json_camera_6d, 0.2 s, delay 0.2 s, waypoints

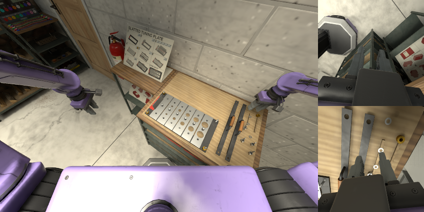R 562 12 625, 0 52 85, 98 18 -11, 34. L -355 20 576, 0 54 84, 4 -84 53, 28. Base. Head 0 58. Camera 630, 0 -53 -85
{"right": {"position": [0.562, 0.012, 0.625], "rotation": [0.209, -0.836, 0.507, 0.978, 0.179, -0.109], "gripper": 0.034}, "left": {"position": [-0.355, 0.020, 0.576], "rotation": [-0.999, -0.029, 0.020, 0.036, -0.844, 0.535], "gripper": 0.028}, "base": [0.000, 0.000, 0.000], "head": [-0.002, 1.012]}

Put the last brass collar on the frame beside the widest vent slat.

{"right": {"position": [0.622, 0.016, 0.629], "rotation": [0.284, -0.813, 0.508, 0.959, 0.240, -0.152], "gripper": 0.035}, "left": {"position": [-0.355, 0.020, 0.577], "rotation": [-1.000, -0.022, 0.013, 0.026, -0.847, 0.532], "gripper": 0.028}, "base": [0.000, 0.000, 0.001], "head": [-0.003, 1.011]}
